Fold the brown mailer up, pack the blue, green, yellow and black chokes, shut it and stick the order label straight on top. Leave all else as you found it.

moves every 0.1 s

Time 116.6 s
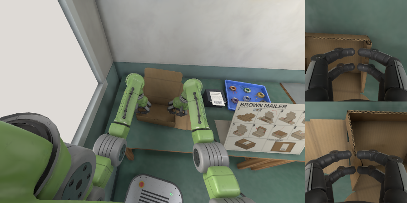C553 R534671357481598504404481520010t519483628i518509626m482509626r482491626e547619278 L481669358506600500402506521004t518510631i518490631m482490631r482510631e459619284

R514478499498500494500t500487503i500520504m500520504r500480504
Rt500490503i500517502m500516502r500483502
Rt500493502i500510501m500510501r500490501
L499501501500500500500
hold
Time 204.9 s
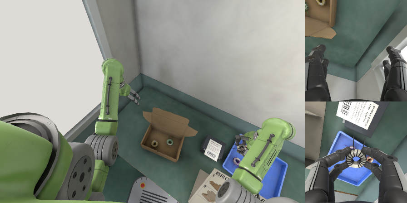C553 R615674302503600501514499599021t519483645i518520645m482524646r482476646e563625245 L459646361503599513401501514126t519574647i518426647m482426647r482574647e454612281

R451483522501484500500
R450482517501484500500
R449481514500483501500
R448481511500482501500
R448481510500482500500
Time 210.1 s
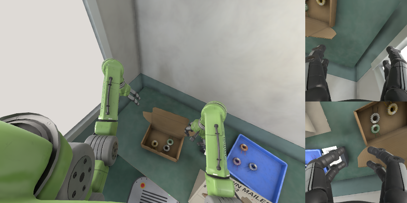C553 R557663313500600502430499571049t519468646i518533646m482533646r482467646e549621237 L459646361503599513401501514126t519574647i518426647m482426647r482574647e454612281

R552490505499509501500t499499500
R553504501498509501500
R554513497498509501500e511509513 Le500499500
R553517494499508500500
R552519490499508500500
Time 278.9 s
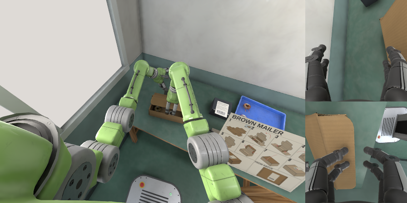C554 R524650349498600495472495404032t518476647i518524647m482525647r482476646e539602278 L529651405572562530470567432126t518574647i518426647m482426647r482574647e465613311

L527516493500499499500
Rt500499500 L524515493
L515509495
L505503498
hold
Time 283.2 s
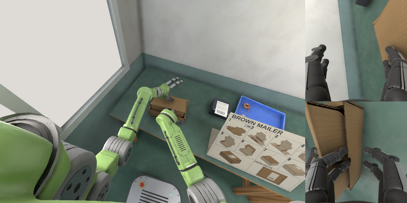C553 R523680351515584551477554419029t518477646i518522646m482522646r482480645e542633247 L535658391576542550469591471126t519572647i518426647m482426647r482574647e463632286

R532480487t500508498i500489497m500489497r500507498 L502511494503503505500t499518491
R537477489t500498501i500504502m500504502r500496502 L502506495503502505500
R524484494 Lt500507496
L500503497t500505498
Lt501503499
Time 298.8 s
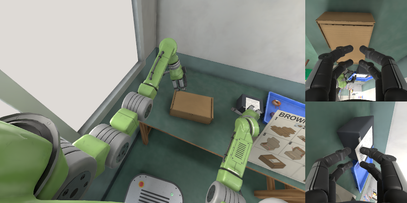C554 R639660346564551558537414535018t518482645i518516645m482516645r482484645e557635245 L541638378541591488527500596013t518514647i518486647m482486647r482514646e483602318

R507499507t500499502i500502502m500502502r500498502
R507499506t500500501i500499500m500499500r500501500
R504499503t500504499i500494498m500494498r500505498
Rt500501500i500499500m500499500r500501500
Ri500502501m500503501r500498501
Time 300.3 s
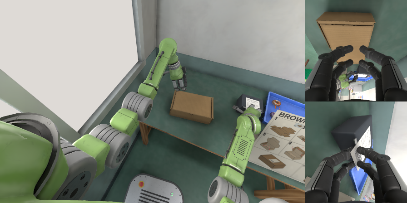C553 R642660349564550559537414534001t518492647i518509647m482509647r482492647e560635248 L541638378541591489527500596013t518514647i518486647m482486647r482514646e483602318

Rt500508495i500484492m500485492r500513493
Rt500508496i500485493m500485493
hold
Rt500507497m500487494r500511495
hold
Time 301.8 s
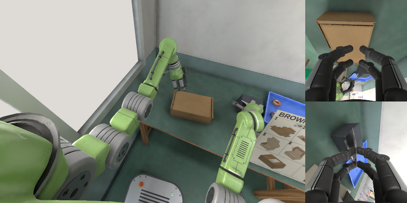C553 R629643346563550559537414535000t518495645i518506646m482507646r482495645e555633243 L541638378541591488527500596013t518514647i518486647m482486647r482514646e483602318

R457495507500497500500
R456498508
R457498509500498500500
R457498509501497500500
R457499509501497500500
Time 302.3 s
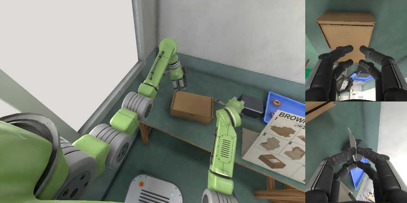C553 R607642350560550562535413536000t518494645i518506646m482507646r482495645e550633240 L541638378541591488527500596013t518514647i518486647m482486647r482514646e483602318

R457499508500497500500
R457498508500497500500
R457498508500497500500
R457498509500497500500
R457498509500497501500
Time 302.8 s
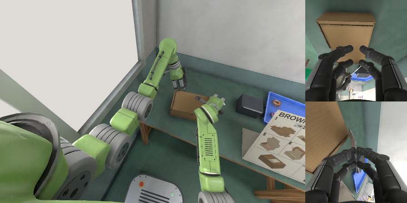C553 R584641355558550565533413537000t518494645i518506646m482507646r482495645e548633240 L541638378541591488527500596013t518514647i518486647m482486647r482514646e483602318

R457499508500497501500
R457498508
R458498508500498500500
R457498508500497500500
R460499507500497500500
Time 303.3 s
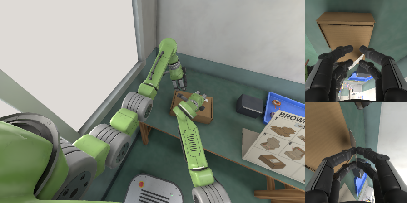C553 R561641360555550567531413539000t518494645i518506646m482507646r482495645e544632246 L541638378541591488527500596013t518514647i518486647m482486647r482514646e483602318

R475498504
R491499501
hold
hold
hold
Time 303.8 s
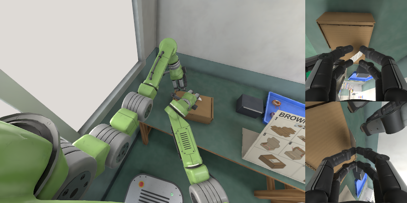C553 R555641361554550568531413539000t518494645i518506646m482507646r482495645e543632248 L541638378541591488527500596013t518514647i518486647m482486647r482514646e483602318

hold
R500498500497498495500
R500498500495496491500
R499497500495496489500
R499498500495496489500
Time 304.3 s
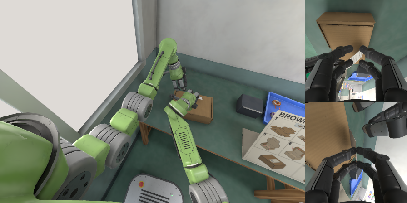C554 R555640361556548568520413545000t518494645i518506646m482507646r482495645e542631248 L541638378541591488527500596013t518514647i518486647m482486647r482514646e483602318

R499498500496498493500
hold
R500499499
hold
Rt500505498m500485492r500508497
hold
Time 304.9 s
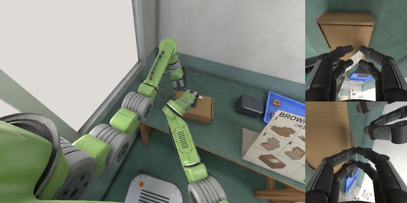C553 R555640362558547567514414549000t518494645i518506646m482506646r482495646e542631249 L541638378541591488527500596013t518514647i518486647m482486647r482514646e483602318

R500499498
hold
hold
R500499499
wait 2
R500505499
R500511498
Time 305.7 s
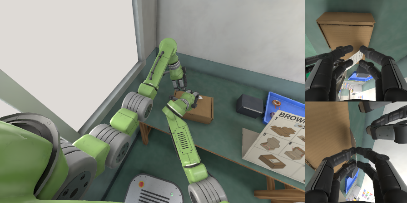C553 R555641361558547567514414549000t518494645i518506646m482506646r482495646e542631249 L541638378541591488527500596013t518514647i518486647m482486647r482514646e483602318

R499514496499500500500
R498514494498499501500
R498513492497499501500
R498512491495500501500 L502500498500500499500t500499500i500501500m500501500r500499500
R498512492495500501500 L514505496499500496500t500496499i500506498m500505498r500496499
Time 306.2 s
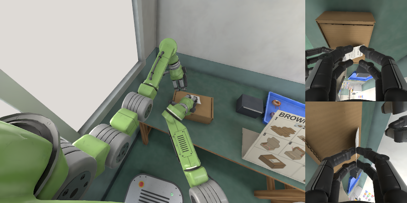C553 R554648358557551564515417554000t518494645i518506646m482506646r482495646e543633246 L542638378542590488527500596012t518514647i518486647m482486647r482514646e483602318

R498512494495500502500 L526511493498500493500t500499500i500501500m500501500r500499500
R499513495495500502500 L532513492497499491500
R499511496495500501500 L532514492497499490500r500501501
R499507497 L529515492498499490500
L524515493499499492500
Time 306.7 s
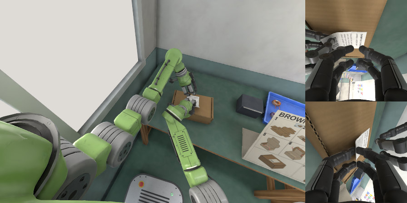C554 R554654356556557561516421559000t518494645i518506646m482506646r482495646e543633246 L558646374555582484527500596010t518513647i518487647m482487646r482514647e486605317

L515516495499500495500
L507516497
L501515498
L499514499
L499512499
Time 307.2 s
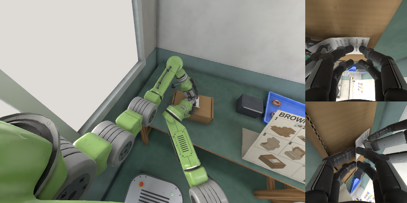C553 R554654356556557561516421559000t518494646i518506646m482506646r482495646e543633246 L561654374558580484527500596010t518513647i518487646m482487646r482514647e487608317

L499510499
L499513498
L499516498
L499516498
Lt501502501
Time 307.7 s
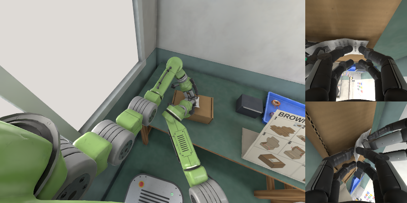C553 R554654357556557561516421559000t518494646i518506646m482506646r482494646e543633248 L562654375558580485527499596011t518512646i518485646m482487646r482514647e488608318

Li500502501
Li500503501
Rt500505498i500491496m500489495r500506498 Lt501503502
Rt500502499i500497498m500496498r500502499 Li500504501
Rt500499500i500501500m500501500r500499500 Lt502504502
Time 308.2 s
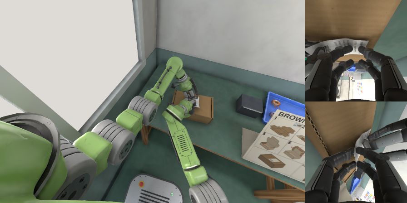C553 R554654357556557561516421559000t518494646i518507646m482507646r482494646e543633248 L562654376558580485526499596011t518512646i518485646m482487646r482514647e488607319

Rt500498500i500501500m500501500r500499500
Rt500498500i500502500m500502500r500498500 Li500505501
R500500500t500498500i500502500m500502500r500497500 Lt502504502
Rt500494500i500506500m500506500r500493500
Rt500493500i500506500r500492500 Lt502504502
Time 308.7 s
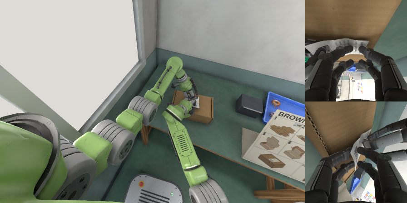C553 R554654357556557561516421559004t518489647i518510646m482510646r482490646e543633248 L562654376558580485527499596010t518512646i518486647m482487646r482514647e488607319

Rt500494500r500493500 Lt502505502
Rt500496499r500495500
Rm500501500r500496500 Li500505500
Rm500501500 Lt503505502
R500500498t500502500i500496499m500496499r500503499
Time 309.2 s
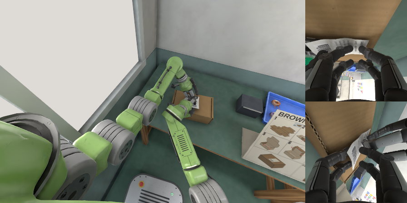C553 R554654357556556561516421559015t518483646i518514646m482514646r482483647e543633248 L562654375558580484527499596010t518512646i518486647m482487646r482514647e488607319

R499500497t500506499i500491497m500491497r500510497 Lt503506502i500506500
R499500496t500510497i500487495m500486495r500515495
R499499496r500511495
R499499496t500504499i500495499m500495499r500506498 Lt502507502
R498499495t500502500i500500501m500498500r500503499 L498517497
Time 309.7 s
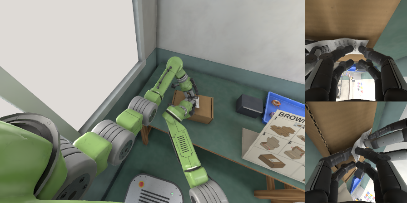C553 R554654356555557561516421559000t518490645i518505644m482506644r482492645e543633247 L562654375558580484527499596009t519512646i518487647m482487646r482514647e488607318

R498499494t500500501i500501501m500499500r500501499 Lt502508503
R498498494t500499500i500502501m500501500r500500499
R498498494i500502501m500501500r500499500
R498498494t500501499i500501501m500499500r500501500 Lt502509503
R498499494t500502499i500501501m500499500r500500501 Li500504500
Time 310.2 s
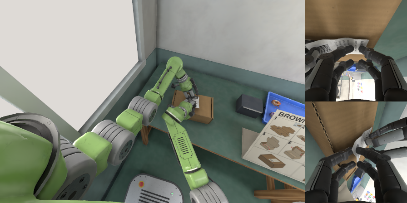C553 R553654354556557561516421559002t518489646i518507645m482508645r482491646e544633246 L562654375558580485527499596008t518513646i518489647m482487646r482514647e488607319

R498499495t500499500i500505501m500504501r500496501
R500501498t500496501i500507501m500508501r500494501 Lt502508504
R500501499m500507501 Li500501500
R500501499 Li500500501
R500501498
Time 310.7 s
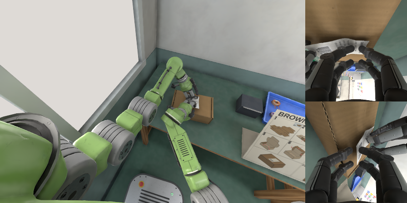C553 R553653353556557561516421559012t518486647i518514646m482514646r482486647e544633244 L562654376559580485526498596008t519512646i518489647m482487646r482514647e488608318

R500501498i500501500 Lt502509503i500500501
R500501498 Li500499500
R500501499
R500501499 Lt502510503
R499501498 Li500499500
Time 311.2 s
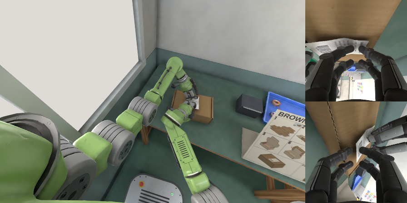C553 R553654351556557561516421559013t518485647i518514646m482514646r482486647e545633243 L562654376559580485526498596008t519512646i518488646m482487646r482514647e488608318

R499501497 Li500499501
R500501497 Li500498501
R500501496 Lt502511504
R499501496
Li500497501
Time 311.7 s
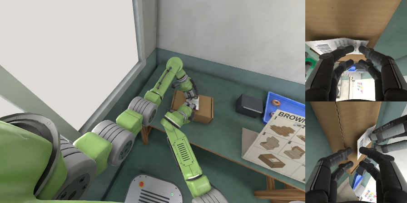C553 R552654349556557561516421559013t518485647i518514646m482514646r482486647e545633241 L562654376559580486526498596008t519512646i518488646m482487646r482514647e488608318

Lt502511505
hold
Li500497502
Li500497502
hold
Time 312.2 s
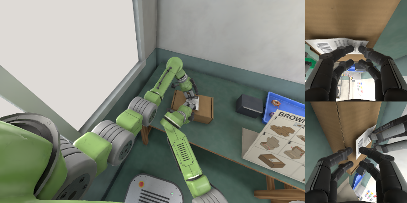C553 R552654349556557561516421559013t518485647i518514646m482514646r482486647e545633241 L562654376559580486526498596008t518512646i518488646m482487646r482514647e488608318

hold
R501502503 Li500496502
hold
hold
R501501501 Lt503512504
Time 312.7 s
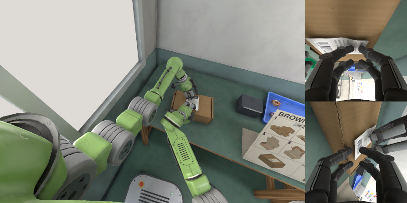C553 R552654349556557561516421559013t518485647i518514646m482514646r482486647e545633241 L562654376559580486527498596008t518512646i518488646m482487646r482514647e488608318

Li500495502
Lt503512503
hold
Li500494502
R501500500499500501500t500498500i500502500m500502500r500498500
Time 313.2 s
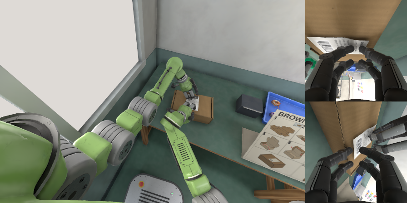C553 R552654349556557561516421559013t518486647i518515646m482514646r482486647e545633241 L562654376559580485527498596008t518513646i518488646m482487646r482514647e488608318

R502493494496501501500t500492500i500508500m500508500r500492500
R506484487493501502500t500485500i500513500m500513500r500487500 L498515497i500493502
R519478487489501503500t500488500 L499506498
R534475491484501504500t500494500 L499495499i500492503
R542474493482500505500 L499493500
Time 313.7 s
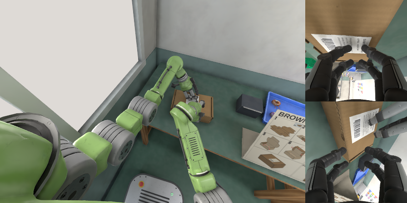C553 R561644343553570548521435573039t518472647i518527647m482527646r482473647e545629242 L561653375557580484527500596023t521521649i518482648m482487646r482514647e487607318

R544474493482500505500 Lt501505502i500502500
R543473492482500505500 L499497492501500502500t499494499i500505498
R541474492483501505500 L499499483502500505500t498491498
R527483494489501503500 L500501479502500508500t498491497i500503499
R510493497 L501502479502500508500
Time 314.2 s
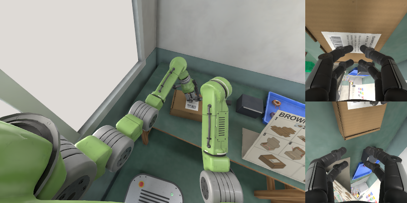C553 R580634339546584527525458587040t518472647i518528647m482528646r482472647e549619254 L561653369551585486526500596012t519514647i518486647m482487646r482514647e488610313

L500503480502501508500t499498499i500501500
R499500499 L499503480502501508500
R499500499 L499502480502500508500
L500503480502500508500
L500507487
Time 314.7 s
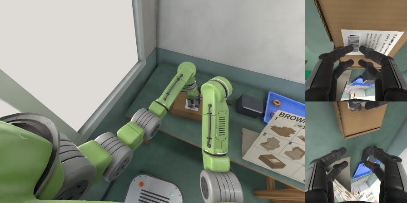C553 R580634339547584527525458587040t518472647i518528647m482528646r482472647e549619254 L561655359538592489527500596011t518513647i518486647m482487646r482514647e491613306

L500510495500501502500
L499510498
L499509498
L499504498
L499498498
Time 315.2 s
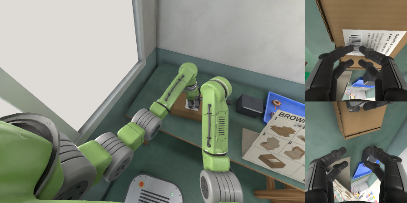C553 R580634339547584527525458587040t518472647i518528647m482528646r482472647e549619255 L561655359537592490528500596011t518513646i518487647m482487646r482513647e491613306

L499491499
L499485499
L499487499
hold
hold
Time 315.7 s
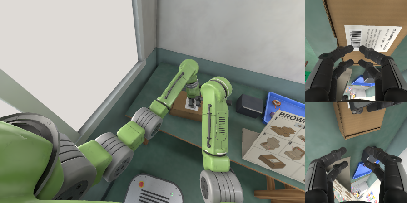C553 R580634339547584527525458587040t518472647i518528647m482528646r482472647e549619254 L561651358538592489528500596011t518513647i518487647m482487646r482513647e492611306

hold
hold
hold
R498499498
hold
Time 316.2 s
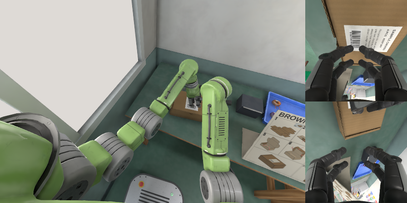C553 R580634338547584527525458587040t518472647i518528647m482528646r482472647e549619254 L561651358538592489528500596011t518513647i518487647m482487646r482513647e491611306

R498499498
hold
R499499499
hold
L498494499t500504500i500496500m500496500r500504500
L494479499t500510500i500491500m500490500r500509500
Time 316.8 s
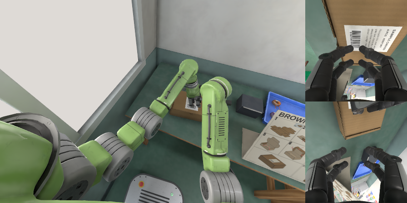C553 R580634338547584527525458587040t518472647i518528647m482528646r482472647e548619254 L561650358537592489528500596012t518514647i518486647m482487647r482514647e491611306

L487468501t500514500i500486500m500485500r500514500
L474468503t500517500i500483500m500482500r500517500
L461473505t500517500i500481500m500481500r500519500e483497504
L455476506t500518500i500481500m500481500r500519500
L454477507t500515500i500484500m500484500r500516500
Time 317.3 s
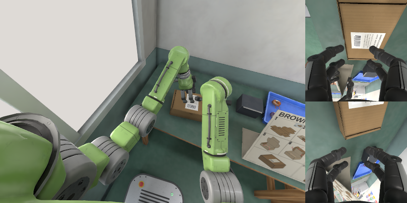C553 R580634338547584527525458587040t518472647i518528647m482528646r482472647e549619254 L546635361538592489527500596060t518538647i518463647m482463647r482537647e485608307

L455477506t500509500
L461480505
Re500501501 L477488502e488485498
L492496500e496490499
Le500497501
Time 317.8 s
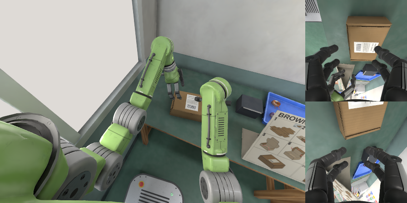C553 R580635338547584527525458587040t518472647i518528647m482528646r482472647e549620254 L531629363538592489528500596078t518547647i518453647m482453647r482547647e477603306

hold
hold
hold
hold
hold
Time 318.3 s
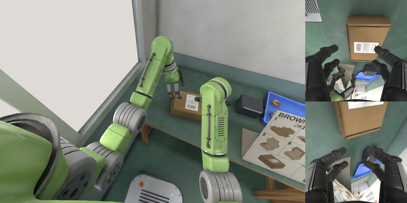C553 R580635338547584527525458587040t518472647i518528647m482528646r482472647e549620254 L531629363538592489528500596078t518547647i518453647m482453647r482547647e477603306

hold
hold
hold
hold
hold
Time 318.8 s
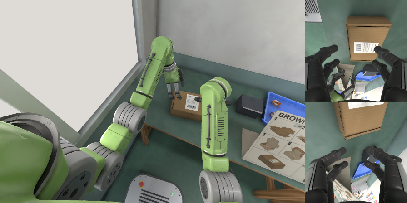C553 R580635338547584527525458587040t518472647i518528647m482528646r482472647e549620254 L531629363538592489528500596078t518547647i518453647m482453647r482547647e477603306

done
